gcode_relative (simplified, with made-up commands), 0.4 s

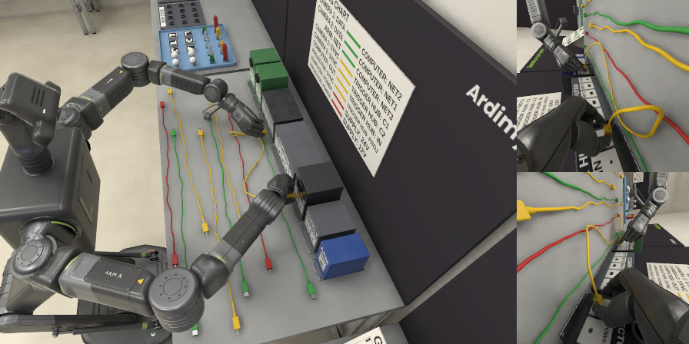R 672 -76 932, 69 7 -72, -10 100 0, 2, tips 20 36 124, 16 60 125, 6 46 62, -10 43 56, -22 42 51. L 652 230 929, 76 3 -65, -4 100 0, 3, tips 13 -34 124, 16 -59 125, 7 -45 62, -10 -43 56, -22 -42 51. Base. Camera 430 -623 1777, 15 61 -78, 97 -23 0

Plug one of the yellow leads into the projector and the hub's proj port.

T1 G91 G1 X0.0 Y0.0 Z0.0 A0.0 B0.0 C0.0 S0.0
T2 G91 G1 X7.3 Y-2.5 Z0.3 A0.0 B0.0 C0.0 S0.0
T2 M100 (thumb) 0.9 -0.8 0.1
